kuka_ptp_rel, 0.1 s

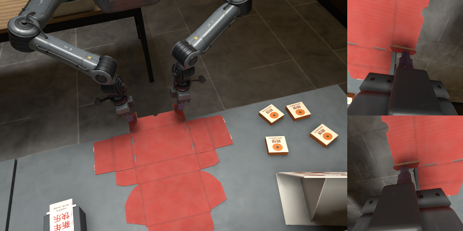R joints 90 27 -115 96 -60 0 68, 474 -117 905, -1 11 -99, 100 -1 -1, 0. L joints 83 28 -104 93 -67 -4 65, 476 106 906, 0 -11 -99, -100 0 0, 0. Torso joints 480. Base. Camera 1281 -35 1861, -62 8 -78, 22 97 -8

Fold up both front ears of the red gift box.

R: PTP_REL {A1 -1.03, A2 -1.25, A3 -0.06, A4 -1.37, A5 0.48, A6 -0.38, A7 -0.07}
R: GRIP(0.2)
L: PTP_REL {A1 -0.87, A2 -1.45, A3 -0.35, A4 -1.40, A5 0.42, A6 -0.54, A7 -0.06}
L: GRIP(0.4)
